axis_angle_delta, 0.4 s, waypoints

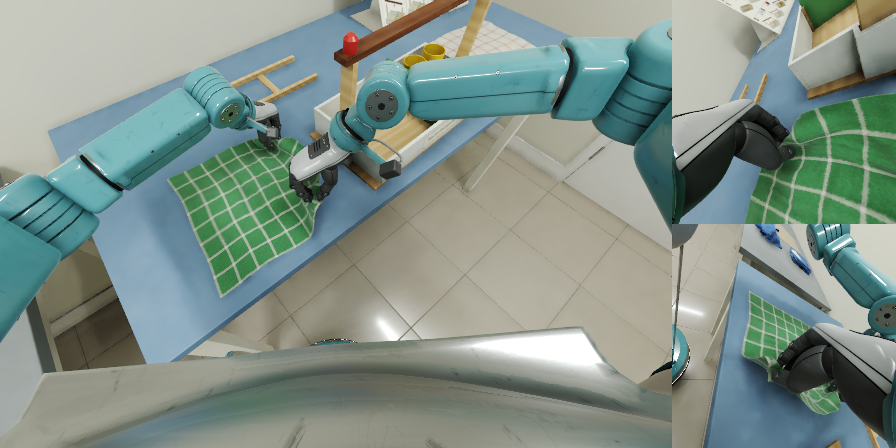R 435 9 71, 0 0 -100, -2 100 0, 0, tips 17 41 123, 21 55 124, 4 56 124. L 623 110 26, 0 1 -100, -96 30 0, 0, tips 16 -43 122, 21 -56 124, 4 -54 123. Base. Camera 144 -5 493, 47 -4 -88, -8 -100 0

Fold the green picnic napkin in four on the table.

right position: -1.0 1.5 1.5; rotation: 0.00 0.00 1.00 4.2; thumb: 0.0 1.0 -0.4; index: -0.1 -0.8 -0.3; middle: 0.0 -0.2 -0.2
left position: -1.2 2.0 3.1; rotation: 0.01 0.06 -1.00 6.6; thumb: 0.1 -0.8 -0.3; index: -0.1 0.7 -0.2; middle: 0.0 0.0 0.0
base: 0.0 0.0 0.0
